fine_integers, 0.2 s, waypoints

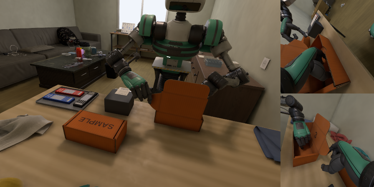R 575 -74 108, -2 40 -92, 62 72 30, 27, tips 14 18 124, 15 76 125, 6 43 74, -10 41 66, -21 39 60. L 515 102 18, 26 1 -97, -5 100 0, 27, tips 16 -17 124, 15 -76 126, 6 -43 74, -10 -40 66, -21 -39 60. Base. Camera 1093 17 412, -86 -19 -46, -26 96 8
57521,-7420,10791,-9637,-27669,-5680,2684,1447,1785,12438,1495,7594,12549,643,4343,7419,-1001,4061,6643,-2117,3865,5987,51457,10246,1789,-790,28769,77,2743,1645,-1750,12391,1462,-7637,12555,642,-4348,7427,-999,-3994,6628,-2100,-3868,5987,0,0,0

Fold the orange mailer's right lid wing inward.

57703,-7305,10622,-9427,-27756,-5650,2709,1448,1765,12438,1481,7619,12546,642,4350,7479,-1005,4069,6642,-2085,3857,5991,51571,10305,454,-622,28869,97,2747,1536,-1756,12405,1490,-7603,12558,641,-4334,7360,-1008,-4093,6548,-2065,-3861,5996,-8,11,4
